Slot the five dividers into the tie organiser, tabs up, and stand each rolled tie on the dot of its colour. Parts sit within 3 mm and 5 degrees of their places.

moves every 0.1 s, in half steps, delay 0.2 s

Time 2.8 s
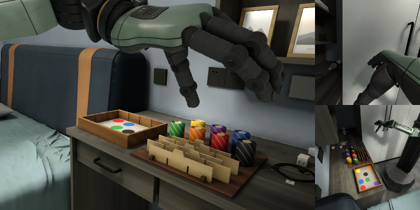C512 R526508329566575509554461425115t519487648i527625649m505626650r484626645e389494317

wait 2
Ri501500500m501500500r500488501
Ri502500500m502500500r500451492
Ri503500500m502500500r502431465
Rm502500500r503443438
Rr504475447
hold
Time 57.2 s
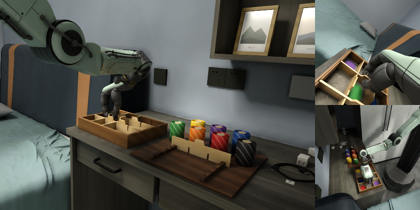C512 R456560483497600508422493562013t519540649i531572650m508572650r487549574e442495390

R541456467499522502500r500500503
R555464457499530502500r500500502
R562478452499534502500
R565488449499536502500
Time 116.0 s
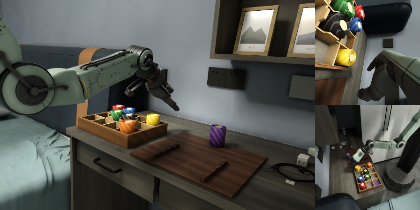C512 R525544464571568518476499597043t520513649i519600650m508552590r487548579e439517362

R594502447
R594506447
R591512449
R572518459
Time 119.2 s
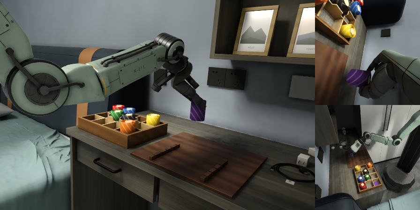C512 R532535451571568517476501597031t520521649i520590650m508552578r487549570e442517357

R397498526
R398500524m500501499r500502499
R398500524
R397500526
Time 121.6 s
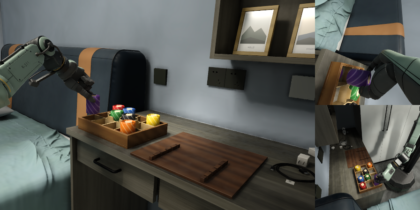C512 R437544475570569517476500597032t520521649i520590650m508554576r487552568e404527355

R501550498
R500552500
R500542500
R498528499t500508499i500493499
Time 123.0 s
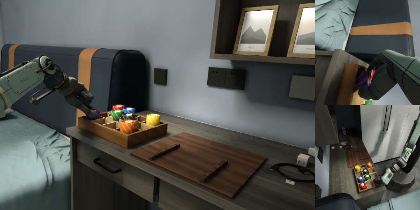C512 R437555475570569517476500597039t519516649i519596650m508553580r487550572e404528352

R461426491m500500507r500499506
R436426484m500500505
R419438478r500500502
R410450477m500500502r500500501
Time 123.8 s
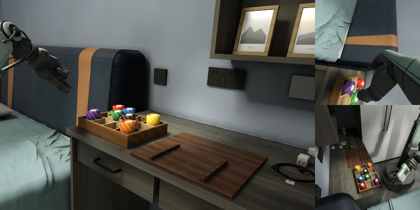C512 R409532468570569518476500597048t519510649i519601650m508553590r487548579e396527354

R488496497
hold
hold
hold
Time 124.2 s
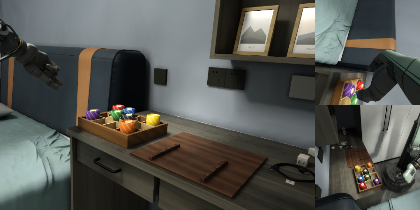C512 R406531467570569517476500597048t519510649i519601650m508553590r487548579e394527354

hold
hold
hold
hold
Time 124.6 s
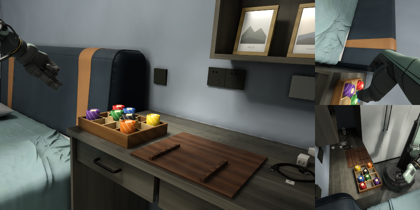C512 R406531467570569517476500597048t519510649i519601650m508553590r487548579e394527354

hold
hold
hold
hold
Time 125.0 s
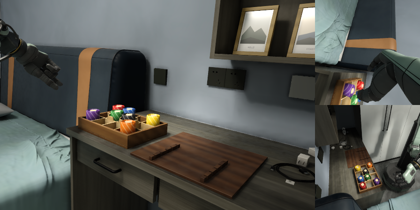C512 R406531467570569517476500597048t519510649i519601650m508553590r487548579e394527354

done
